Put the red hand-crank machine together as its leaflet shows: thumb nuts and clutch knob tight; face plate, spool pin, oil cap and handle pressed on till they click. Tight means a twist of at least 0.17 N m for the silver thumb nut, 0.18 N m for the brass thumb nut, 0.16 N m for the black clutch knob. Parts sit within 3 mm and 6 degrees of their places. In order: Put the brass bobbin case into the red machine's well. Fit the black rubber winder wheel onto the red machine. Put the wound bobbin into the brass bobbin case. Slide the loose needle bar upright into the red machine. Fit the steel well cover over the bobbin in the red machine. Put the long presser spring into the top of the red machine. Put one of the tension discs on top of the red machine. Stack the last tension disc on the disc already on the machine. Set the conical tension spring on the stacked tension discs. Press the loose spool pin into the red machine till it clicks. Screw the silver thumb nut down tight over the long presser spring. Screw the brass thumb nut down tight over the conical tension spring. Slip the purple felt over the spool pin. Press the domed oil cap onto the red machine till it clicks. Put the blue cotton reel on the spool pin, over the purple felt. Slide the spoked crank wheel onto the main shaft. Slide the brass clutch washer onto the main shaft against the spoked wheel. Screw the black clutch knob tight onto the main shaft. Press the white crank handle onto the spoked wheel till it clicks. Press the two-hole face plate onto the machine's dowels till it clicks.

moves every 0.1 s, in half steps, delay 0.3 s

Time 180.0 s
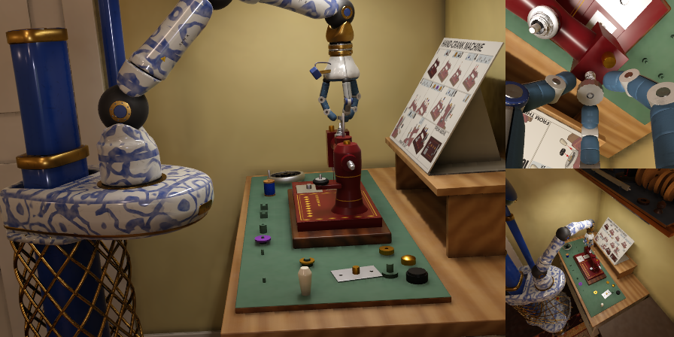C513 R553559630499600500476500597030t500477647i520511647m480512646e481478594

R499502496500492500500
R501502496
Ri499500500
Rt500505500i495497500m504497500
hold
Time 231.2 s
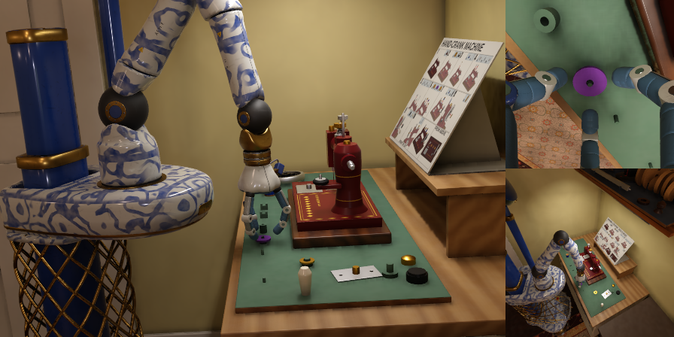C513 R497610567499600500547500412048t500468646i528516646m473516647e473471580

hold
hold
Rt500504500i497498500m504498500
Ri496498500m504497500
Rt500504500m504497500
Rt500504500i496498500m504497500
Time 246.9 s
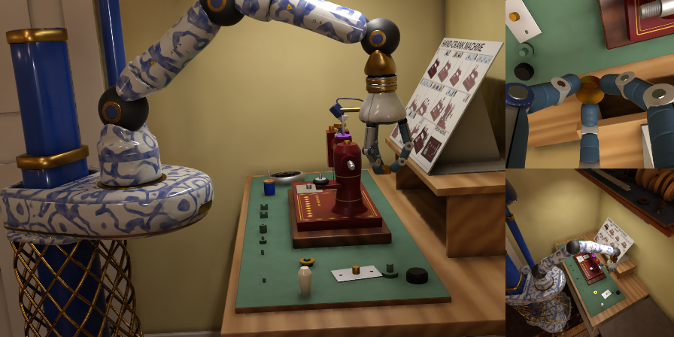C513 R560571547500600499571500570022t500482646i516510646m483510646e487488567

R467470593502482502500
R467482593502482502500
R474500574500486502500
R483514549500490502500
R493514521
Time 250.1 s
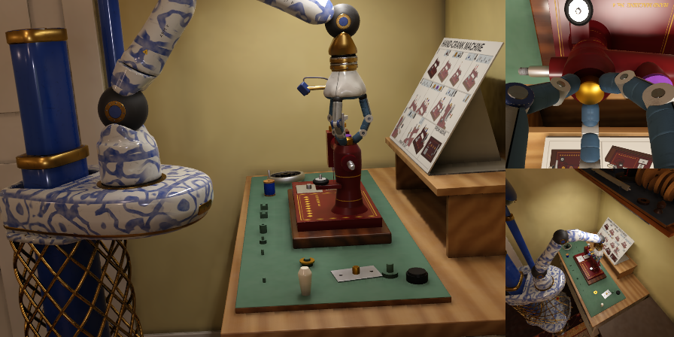C513 R548564580500600499553501585022t500481646i517509646m484510646e473472582

hold
R499502496
hold
hold
R502502498
R499502496
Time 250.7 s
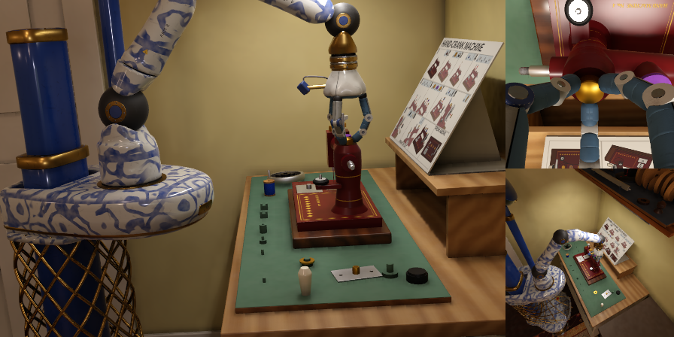C513 R548564580500600499553501585021t500482646i516509646m483509646e473471582

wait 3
Rt500507497i491495496m508494496
Rt500502499i497499499m502498499
Rt500499500i501500500m499500500
Rt500498500i501500500m499500500
Rt500498500i502501500m499501500
Rt500497500i502501500m498501500
Rt500496500i503502500m497501500
Rt500497500
Rt500498500i502501500
Rt500498500i502501500
hold
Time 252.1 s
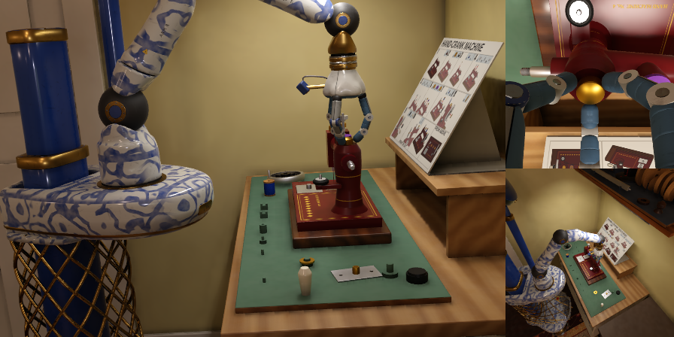C513 R547564580499600499553501585030t500477646i519511646m479512647e473471582

hold
Rm500501500
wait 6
R502478498t500496500i504502500m497502500
R502452500500498500500m496502500
R491428511500492500500
R477418525500486500500
R456440546500482500500
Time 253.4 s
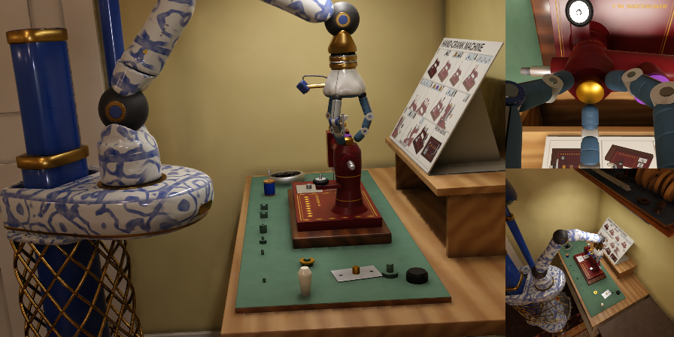C513 R548562580500600499553501585036t500474646i522513646m478513647e472471582

R440474565502482502500
R432504576502486502500
R430522580500488502500
R432532580500486502500
R438536579500486502500
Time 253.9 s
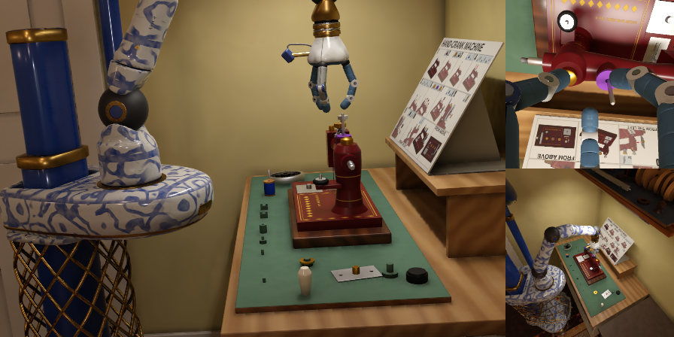C513 R539546590500600499542500591043t500471646i525515646m474515647e460464585

R442542579502488502500
R445546580502488502500
R448550580502486502500
R452556579500486502500
R460562578500488502500
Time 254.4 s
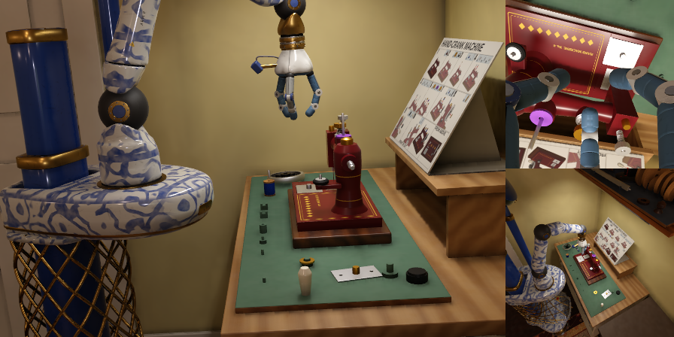C513 R522554613500600499531501595043t500471646i525515646m474515647e449460591

R467566579502488502500
R474572576502486500500
R482576573502486500500
R486580575502488500500
R488580572502488500500
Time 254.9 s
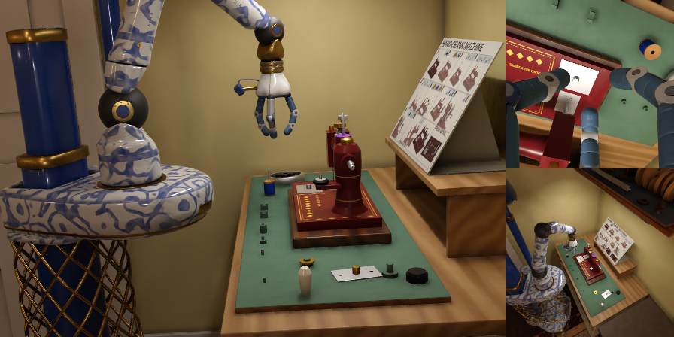C513 R510569635499600499520501598043t500471646i525515646m474515647e452461596

R488582570502488500500
R489580566502490500500
R492570547502492500500
R496558529502494500500
R499532510
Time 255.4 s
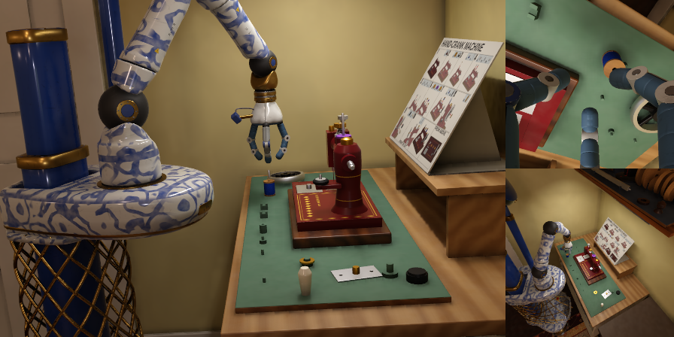C513 R505589655499600499508501600043t500471646i525515646m474515647e466470608

R502512500
R501502496
hold
hold
hold
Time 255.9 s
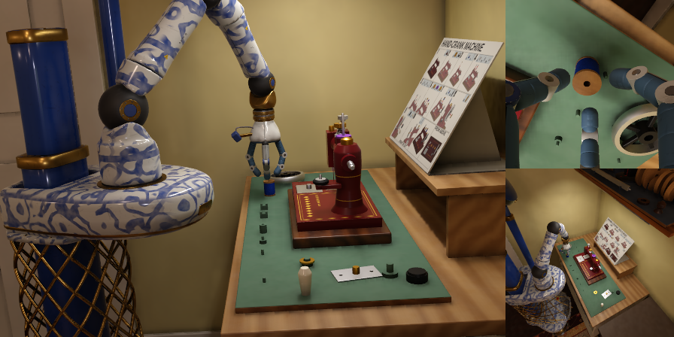C513 R504601663499600499503501600043t500471646i525515646m474515647e473477616

R501500496
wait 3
R503516495
R505532495
R505540495
R503536495500500498500
R502522498
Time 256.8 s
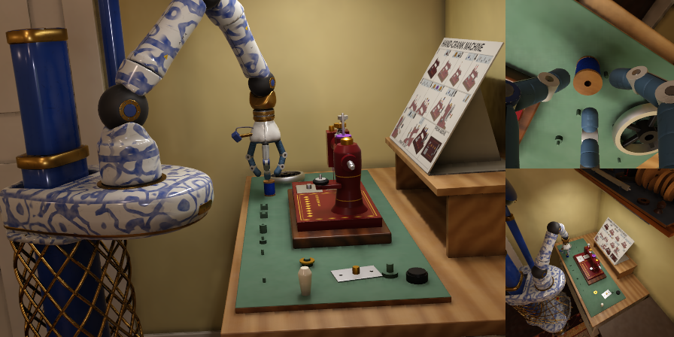C513 R504602663499600499503501600043t500471646i525515646m474515647e473477616

hold
hold
hold
Rt500504500i496498500m504497500
hold
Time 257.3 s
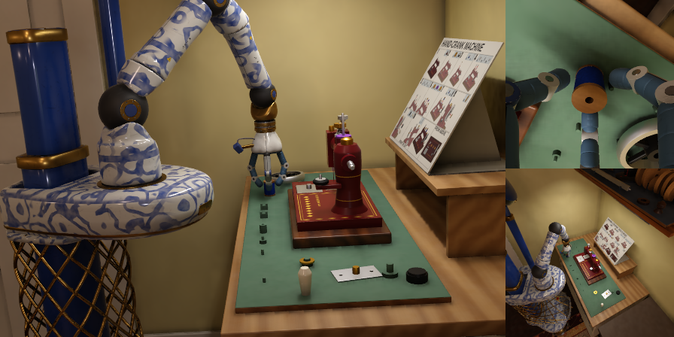C513 R504609663500600499503501600043t500471646i525515646m474515647e476481619

Rt500504500i496498500m504497500
Rt500504500i496498500m505497500
Rt500504500i496498500m505498500
Rt500504500i496498500m505498500
Rt500499500i498499500m501500500
Rt500503499i496497498m505497498
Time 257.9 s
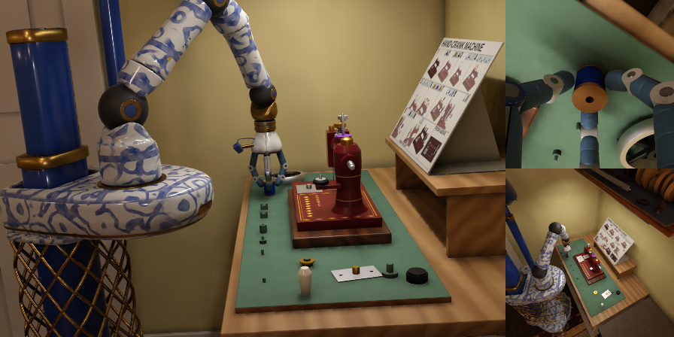C513 R505609663500600499503501600033t500476646i521512646m479512647e476481619

Rt500507497i491495495m510494495
Rt500509497i489494495m512493494
Rt500507498i492496497m509495496
hold
hold
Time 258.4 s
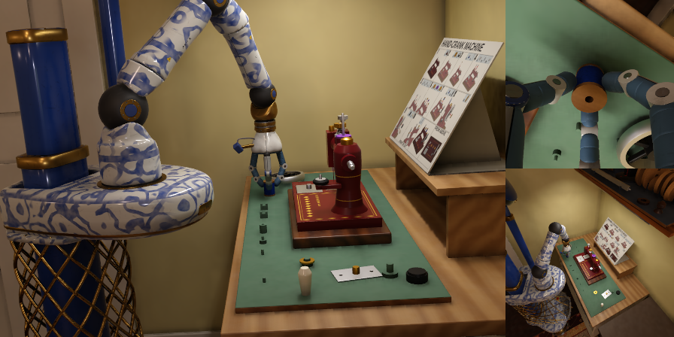C513 R505609663500600499503501600027t500478646i519511646m482510647e476481619

Rt500506497
hold
hold
R501482496e488498514
R501460496500502500500
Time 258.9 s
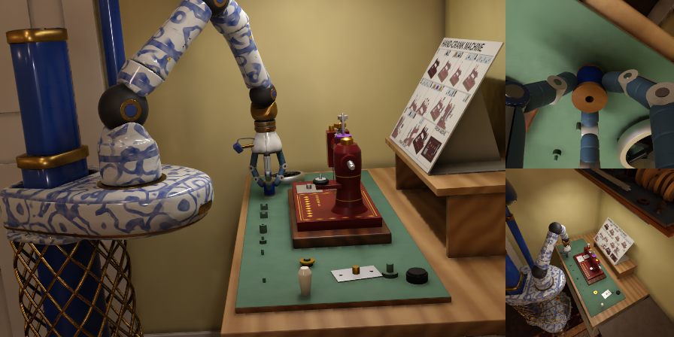C513 R505609663500600499503501600027t500478646i519511646m482511647e476481619

R505432489500508500500
R511414480500512502500
R521408465500514502500i491495496m508494496
R530414453500516502500t500507497i490495495m510493495
R540424440500516500500t500508497i489494495m511492495
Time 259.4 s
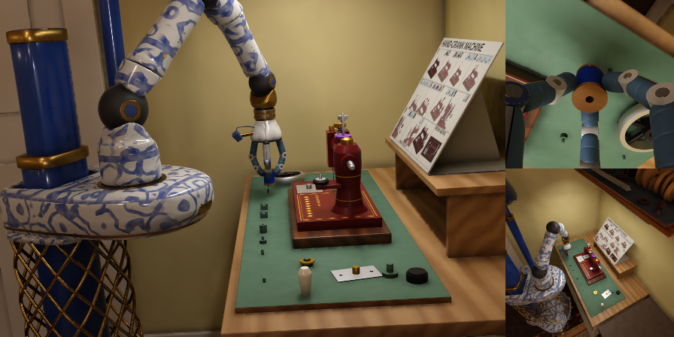C513 R505598662501600499507501600027t500478646i519511646m482511647e471476616

R547432429500516500500t500509496i489494495m512492494
R550440424500514502500
R552444422500514502500m512493494
R552446422500514500500
R552446422498514500500
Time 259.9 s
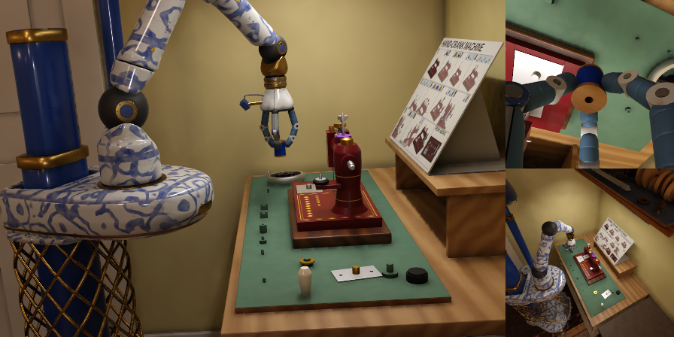C513 R514576648500600500521500598027t500478646i518511646m482510646e463467604

R552446422498514500500
R552446420500514500500
R550446420500514500500
R552446422500516500500
R552448424500516500500
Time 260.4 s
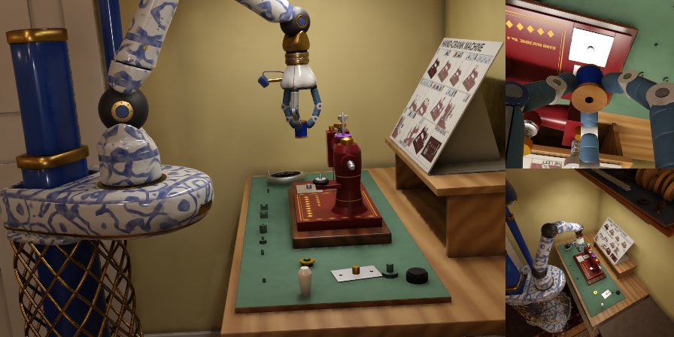C513 R528561628500600500533500594027t500478646i518511646m482510646e460464596

R552448422498514500500
R552448420498514500500
R550454424500512500500
R540474438500510500500
R530496455500508500500
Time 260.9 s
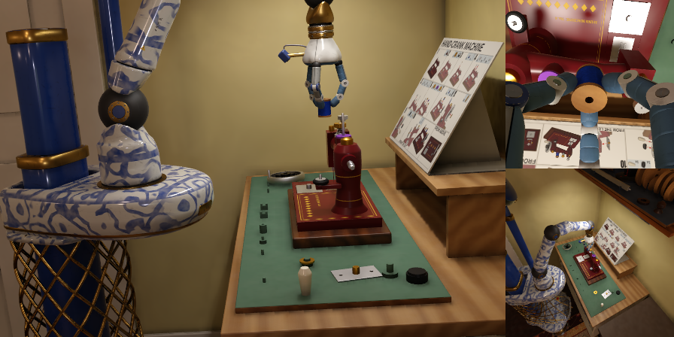C513 R541546608500600500546500589027t500478646i518511646m482510646e463465590

R517506475
hold
hold
hold
hold
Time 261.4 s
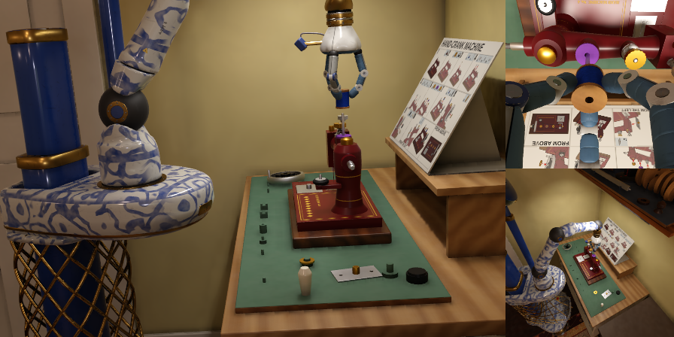C513 R549541596500600500552500585027t500478646i518511646m482510646e469469586

hold
hold
Ri490493495
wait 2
R501506496t500507497i492494496m510493495
R501510496498502500500t500506498i493496497m508494496
R501512496
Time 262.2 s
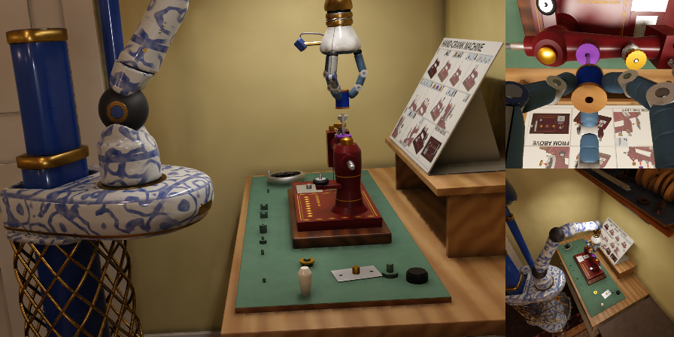C513 R549541596500600500552500585027t500478646i518510646m482510646e468468586

R501514496m508495496
R499514494
R499514496500500500500
R502514498
R502514498
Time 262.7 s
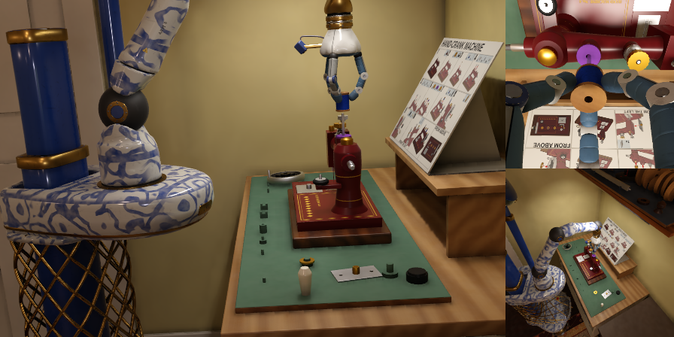C513 R549543596500600499553501585027t500477646i519510646m482510646e469469586

R501514496
R501514496
R501514496
R501514496
R502514498
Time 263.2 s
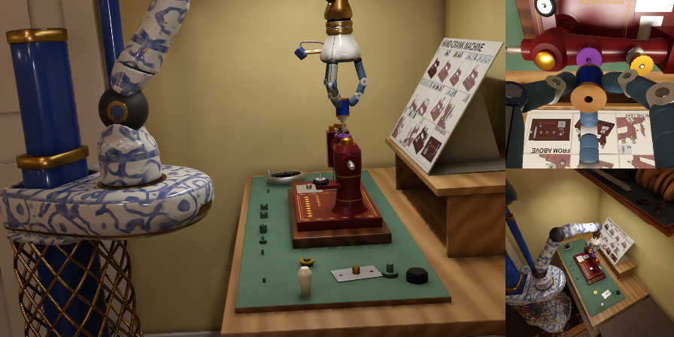C513 R549546596500600499553501585027t500477646i519510646m482510646e469469586

R502514498
R500514498
R499514496
R501514496
R501514496
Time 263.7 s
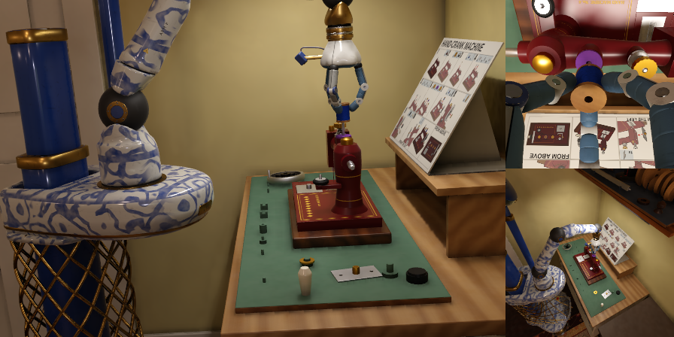C513 R549549596500600499553501585027t500477646i519510646m482510646e470469586

R501514496
R501514496
R502514498t500507497i494496497m507495496
R502514498
R501514496
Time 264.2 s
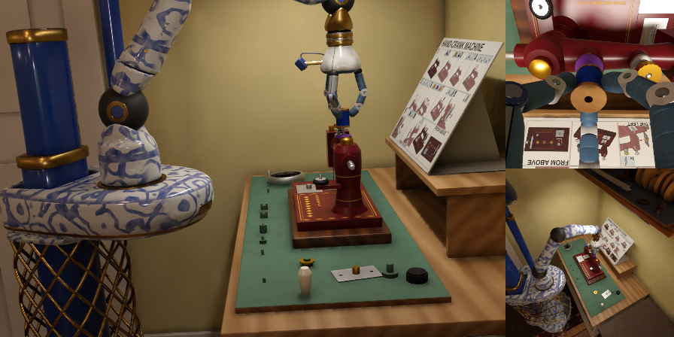C513 R549552596500600499553501585027t500477646i519510646m482510646e470469586

R501514496
R501512496
R502512498
R502512498
hold
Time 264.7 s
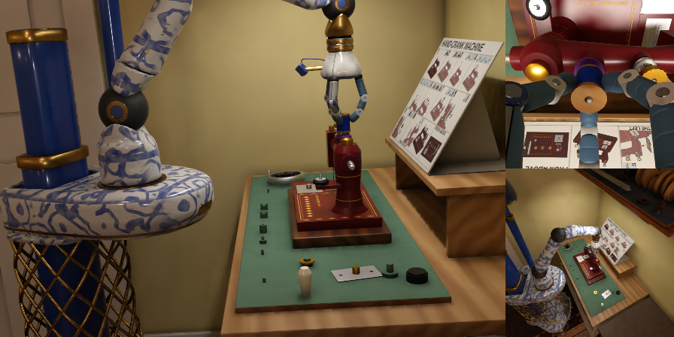C513 R549555596500600499553501585027t500478646i519510646m481510646e471470586

R499504496
hold
hold
Rt500504499i497498499m504497499
Rt500501500i499500500m501500500
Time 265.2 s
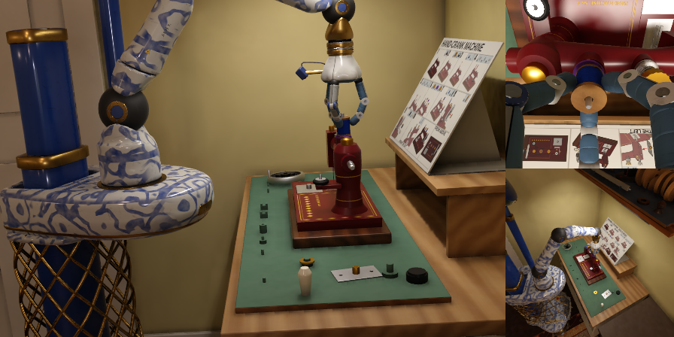C513 R549557596500600499553501585027t500478646i519510646m481510646e471470586

Rt500499500i501500500m499500500
Rt500498500i502501500m499501500
Rt500498500i502501500m498501500
Rt500498500
Ri502501500m498501500
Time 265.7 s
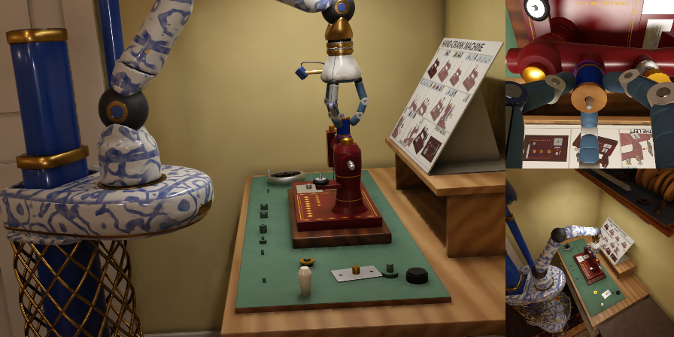C513 R549557596500600499553501585030t500476646i520511646m480511647e471470586

Rm498501500
Rt500499500i502501500m498501500
Rm499501500
Rm499501500
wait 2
R502478498500502500500t500494500i505503500m495503500
R498454502500508500500t500489500i510506500m490506500
R482450529500530500500t500484500i514508500m486508500
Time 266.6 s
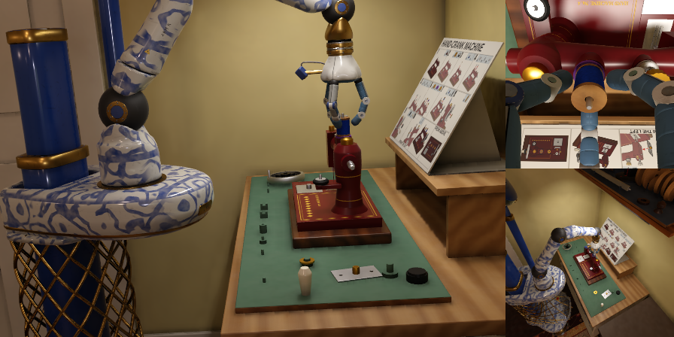C513 R549557596500600499553501585037t500473646i523513646m477513647e471470586

R464462560500554500500t500483500i516509500m485509500
R453486581502560500500t500482500i516510500m484510500
R448510590502556500500t500482500i516510500m484510500
R446524592502554502500t500482500i516510500m484510500
R446530594502554502500t500482500i516509500m484509500
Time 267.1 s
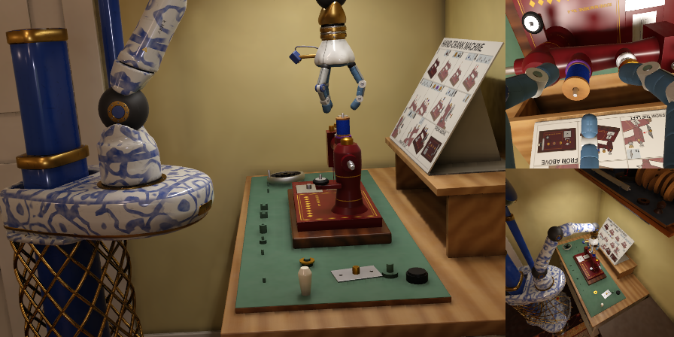C513 R545547603500600498570501571068t500457647i536521647m464521647e466467589

R451534596502556502500
R453536595500556500500
R459540595500554500500
R461544594502554500500e508514559
R467550593502556502500
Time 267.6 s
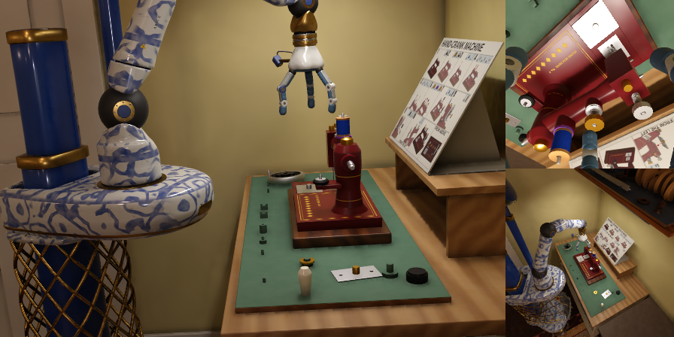C513 R531552628500600499596500527123t500430647i560535647m440535647e458464598

R471552595502556500500
R478558592502556500500
R482562589502554500500
R490568588502554500500
R494572588502554500500
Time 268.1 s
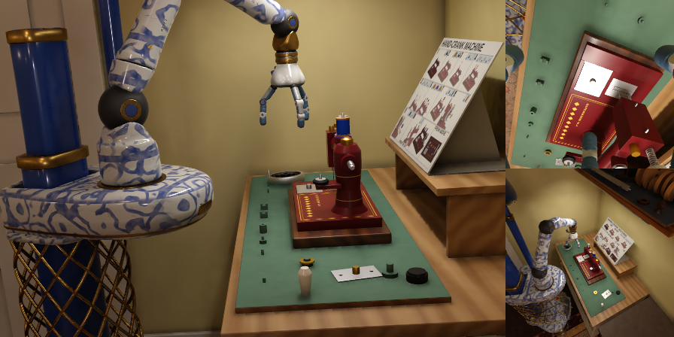C513 R521564655500600498597500476127t500428647i562535647m438535647e460467610

R498574587504554499500
R500576585504552497500
R501578583502552498500
R501576577502550500500
R502568558502538500500
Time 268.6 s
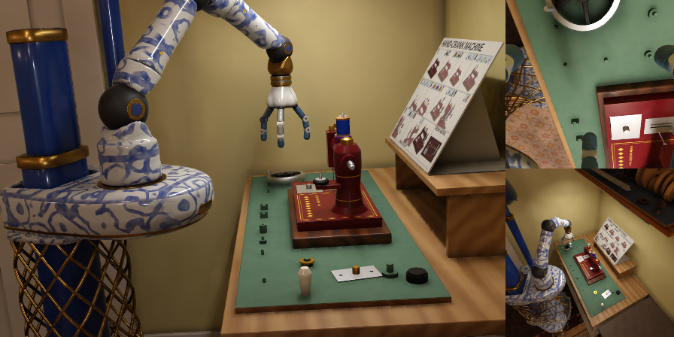C513 R518582679499600498574500433127t500428647i562535647m438536647e466478628

R501556534502522498500
R502534514502510498500
hold
hold
R501500496502500500500
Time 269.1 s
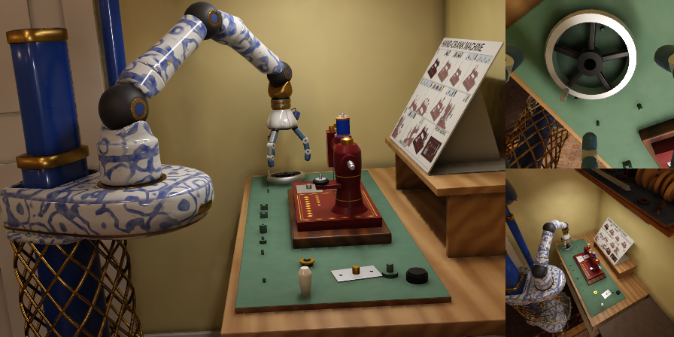C513 R517600697499600498544499410127t500428647i562535647m438536647e469495644

hold
hold
hold
R501500496
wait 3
R504512497495512495500
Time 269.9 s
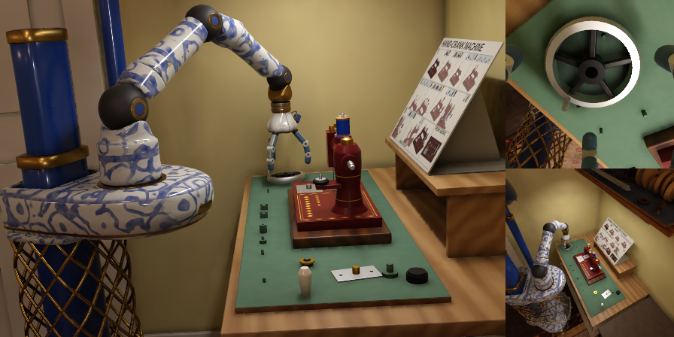C513 R518601698500600499543499410127t500428647i562535647m438536647e469496644

R508524497489522491500
R504536499489518493500
R502544498495510497500
R501544494500504498500
R501538496
R499524496
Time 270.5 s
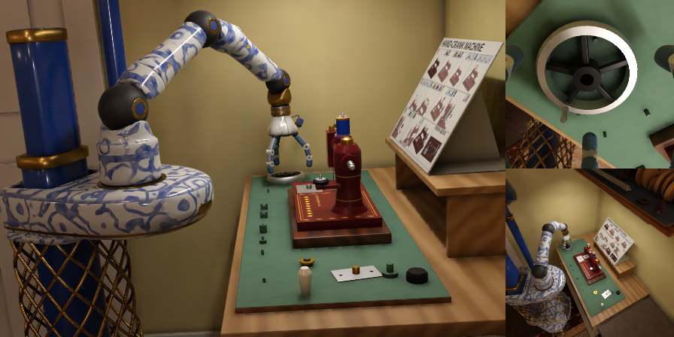C513 R519605698503600493533493406127t500428647i562535647m438536647e468500649

R499508496500500500500
hold
hold
R499502496t500505500i498499500m501500499
R497502496t500507500i496498500m503498499
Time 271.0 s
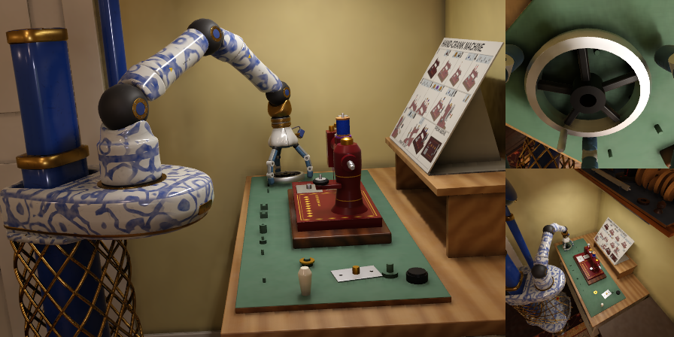C513 R519613698504600493531492405127t500428647i562535647m438536647e469504651

hold
Ri496498500m504498500
Ri496498500m505497500
Rt500501500i496498500m505497500
Rt500502500i496498500m501500500
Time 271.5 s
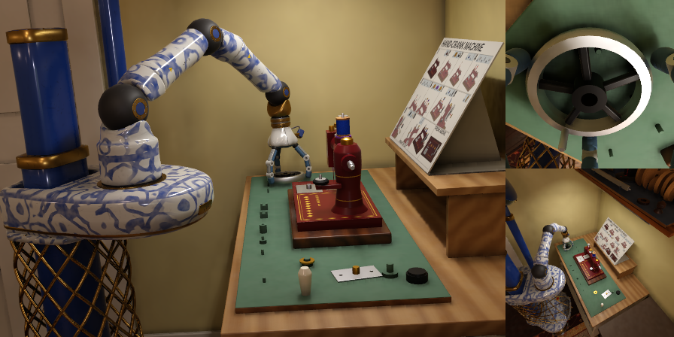C513 R518613698504600492531492405116t500434647i557533647m442533646e468504651

Rt500499500i499499500m502499500
Rt500510501i485491501m517490501
Rt500523500i471483498m532482498
Rt500531498i460477493m541477493
Rm540477493
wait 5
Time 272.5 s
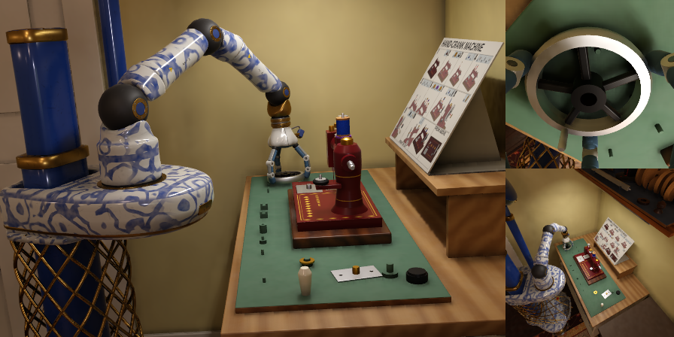C513 R519613698504600493531492405109t500437647i554531647m446532647e468504651

hold
hold
hold
hold
hold
Ri461479493m539476493
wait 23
Rm538475493
R499500496
R499488496
R498474498
R498458498
R498444498
R500432498
R500422498
R499430496i462480494m539477493
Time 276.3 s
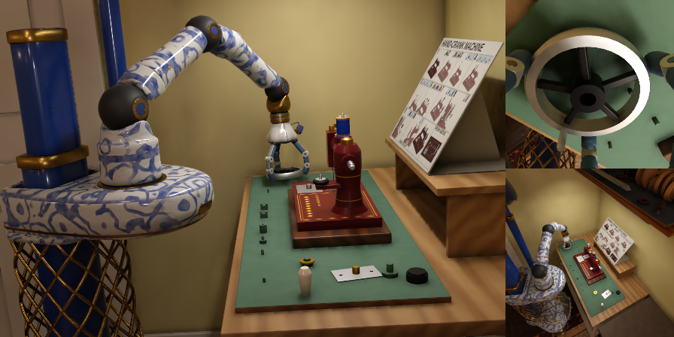C513 R518608698504600493531492405109t500436647i553531647m445531646e467501650

R501448496
R501470496
hold
hold
hold
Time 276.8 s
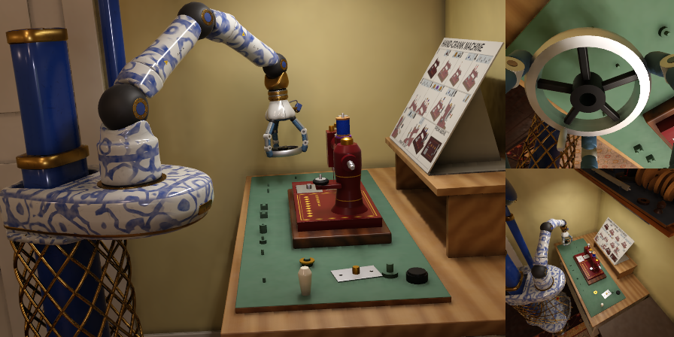C513 R518592699504600493531492405109t500436647i553531647m445531646e464493646

hold
Ri463479493
hold
R499500494
hold
R499498496
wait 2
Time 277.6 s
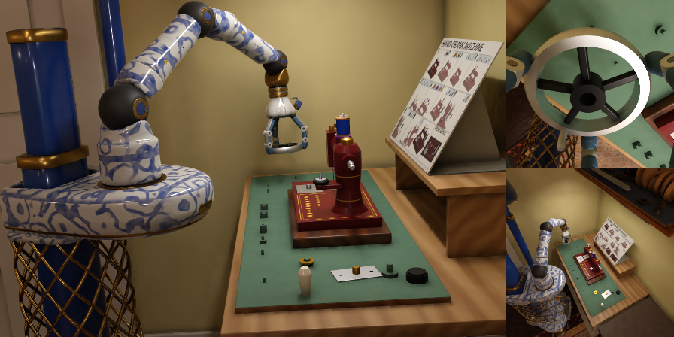C513 R518590698504600492531492405109t500436647i553531647m445531646e464493646

B503494500
B508483500
B514470501
B519459501
B522451501
B524446501
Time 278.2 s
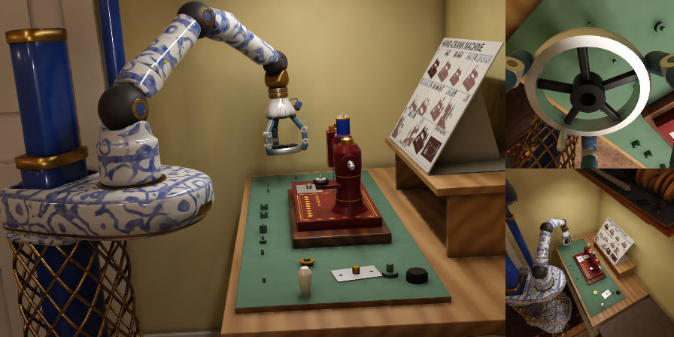C513 R518591696504600492531491405109t500436647i553531647m445531646e464493642

B525444501
B525446501
B522452501
B520460503
B512471502
